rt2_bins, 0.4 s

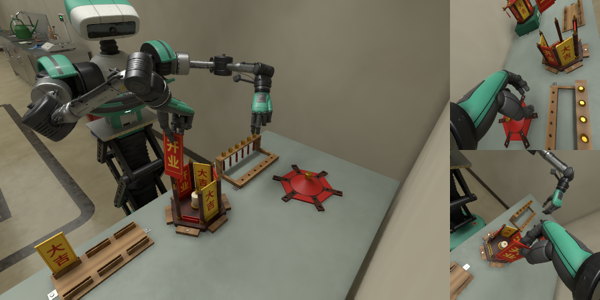R 524 -99 358, -3 -7 -100, -22 97 -6, 0, tips 15 39 124, 24 51 125, 7 53 124, -10 43 56, -22 42 51. L 536 272 242, 0 0 -100, -58 81 0, 34, tips 15 -22 124, 24 -71 125, 6 -71 126, -10 -40 66, -21 -39 59. Base. Camera 1018 -415 689, -57 61 -55, 73 68 -1

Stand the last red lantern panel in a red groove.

0 132 161 86 126 131 172 254 128 128 128 128 128 128 128 128 128 128 128 128 128 128 128 128 128 128 128 128 128 166 128 128 128 128 128 128 128 128 128 128 128 128 128 128 128 128 128 128
